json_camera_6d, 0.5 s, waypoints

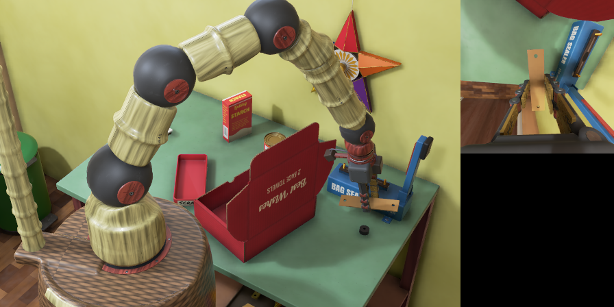R 361 120 1824, 23 65 72, 30 -75 59, 34. Base. Camera 1425, -1 -77 -64
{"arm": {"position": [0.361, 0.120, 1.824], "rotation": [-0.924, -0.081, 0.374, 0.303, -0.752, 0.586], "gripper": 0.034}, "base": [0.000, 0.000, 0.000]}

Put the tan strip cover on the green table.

{"arm": {"position": [0.302, 0.223, 1.861], "rotation": [-0.993, -0.056, 0.101, 0.113, -0.654, 0.748], "gripper": 0.026}, "base": [0.000, 0.000, 0.000]}
